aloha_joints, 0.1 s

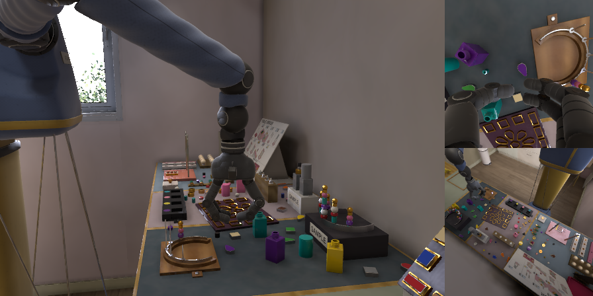R joints 94 73 -117 105 -67 -5 -39, 613 -582 75, -1 0 -100, -94 35 0, 15, tips 0 -20 159, 15 18 160, -15 18 160. Torso joints 804. Camera 384 -1392 393, 24 96 -15, 97 -24 -1
[1.640, 1.275, -2.042, 1.833, -1.178, -0.087, -0.677, 0.10, 0.000, -0.020, 0.159, 0.015, 0.018, 0.160, -0.015, 0.018, 0.160, 0.804]

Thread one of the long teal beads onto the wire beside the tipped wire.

[1.631, 1.218, -2.070, 1.723, -1.128, -0.058, -0.797, 0.10, 0.000, -0.020, 0.159, 0.015, 0.017, 0.160, -0.015, 0.017, 0.159, 0.804]
